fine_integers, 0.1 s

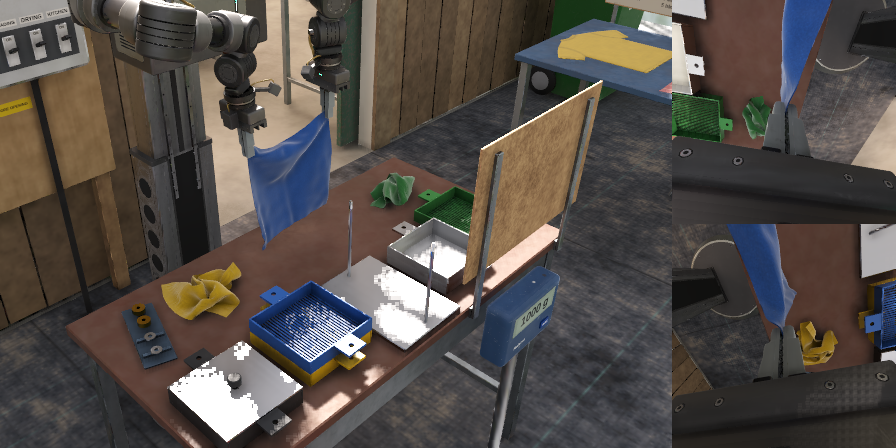R 363 -96 292, 2 7 -100, 100 -4 1, 2. L 366 160 308, 0 0 -100, -100 4 0, 2. Base. Camera 1512 -998 1049, -58 60 -55, 72 70 1
36301,-9580,29221,-22327,-21474,-986,185,36605,16038,30812,21732,-22665,-13,181,0,0,0

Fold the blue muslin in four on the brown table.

36311,-9660,30186,-22240,-22138,-89,0,36445,16301,30259,22184,-22226,-12,32,-2,0,-5
